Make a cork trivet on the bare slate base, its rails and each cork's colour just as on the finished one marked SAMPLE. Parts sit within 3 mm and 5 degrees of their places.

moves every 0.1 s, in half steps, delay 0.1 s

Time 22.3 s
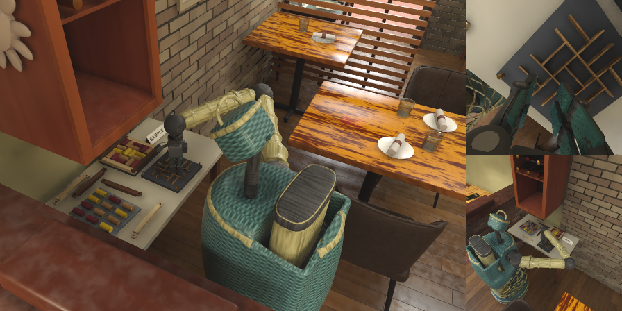C540 R453785557500600501493499600032e544733634

R464502404498440501500e392494481
R464500404498442501500e387492472
R464502404500442500500e388492469
R463502402500442500500e383496460
R464502399497442499500e384500453
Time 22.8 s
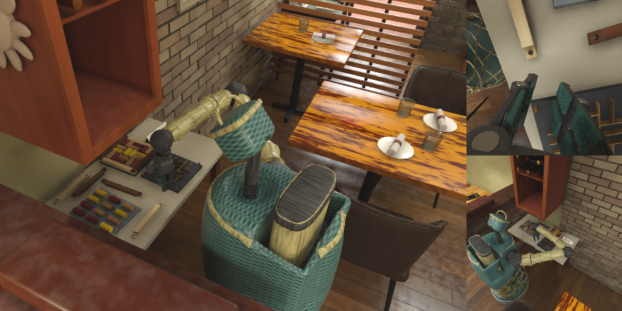C540 R443785531500600501441499581032e513731628

R465502401497446499500e391498449
R471502416498456501500e411496452
R476500434498468501500e431498460
R484498458498480501500e456502474
R489500476498490501500e476504485
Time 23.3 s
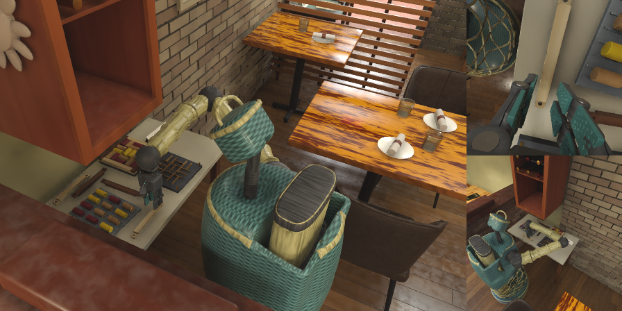C540 R435786507501600500412501547032e486730615

Re493502495
hold
R502500499501500502500
hold
R499500498500500500500
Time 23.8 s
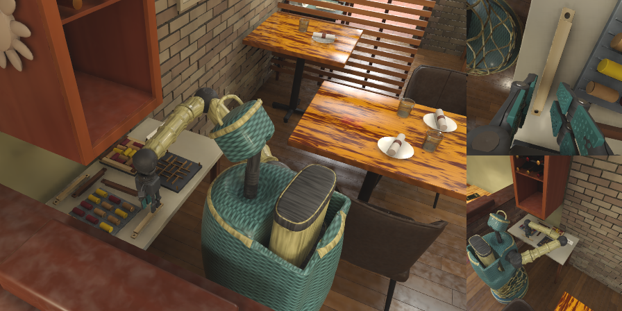C540 R434786504500600500410500543032e483730614

R500502500
R500520500
R498540501e496526502
R498546501e494536501
R500540500
